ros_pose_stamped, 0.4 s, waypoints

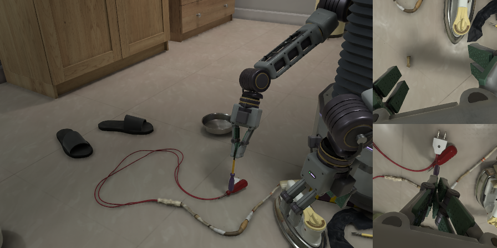R 519 -228 148, 39 22 -89, -53 85 -2, 4. L 600 136 245, -2 -18 -98, -100 8 0, 112. Camera 1084 489 756, -41 -77 -49, -88 48 -2
right_pose: {position: {x: 0.5190, y: -0.2285, z: 0.1480}, orientation: {x: -0.272, y: 0.934, z: 0.054, w: 0.224}}
right_gripper: {position: 0.0039}
left_pose: {position: {x: 0.6004, y: 0.1356, z: 0.2445}, orientation: {x: 0.674, y: -0.733, z: 0.059, w: 0.067}}
left_gripper: {position: 0.1120}

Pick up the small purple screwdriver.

right_pose: {position: {x: 0.5193, y: -0.2288, z: 0.1479}, orientation: {x: -0.272, y: 0.935, z: 0.054, w: 0.223}}
right_gripper: {position: 0.0002}
left_pose: {position: {x: 0.6004, y: 0.1355, z: 0.2446}, orientation: {x: 0.674, y: -0.733, z: 0.059, w: 0.067}}
